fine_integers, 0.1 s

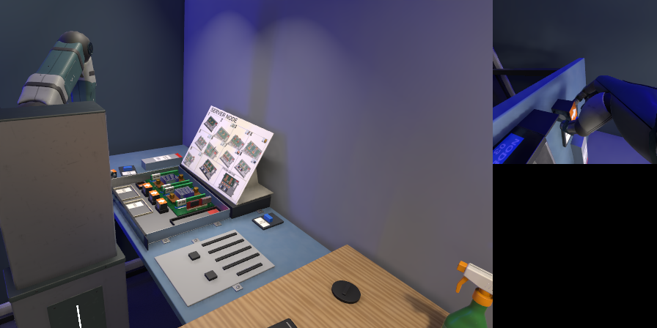R 438 -285 886, 7 -64 -76, 99 10 0, 25, tips 16 19 124, 15 74 125, 6 44 74. Base. Camera -909 108 1548, 69 -60 -40, -62 -78 9
43839,-28504,88635,17062,18921,-6260,2495,1570,1908,12430,1543,7429,12522,606,4378,7406,0,0,0

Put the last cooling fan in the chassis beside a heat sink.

43836,-28490,88652,17080,18937,-6238,2005,1570,2408,12430,1543,7029,12522,603,4379,7418,4,0,3
